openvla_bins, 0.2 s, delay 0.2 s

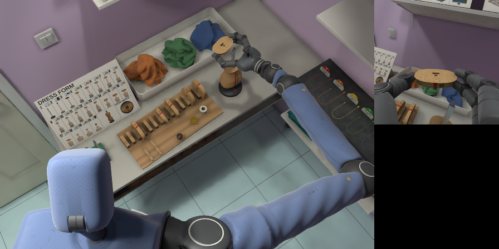R 165 -335 1600, -67 -52 53, 68 -71 16, 84, tips 0 -58 177, 15 51 178, -15 46 178. Base. Camera 1668, -5 -45 -89

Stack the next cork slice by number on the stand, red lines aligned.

138 129 140 131 121 143 117 128 128 128 128 128 128 128 128 128 128 128 128
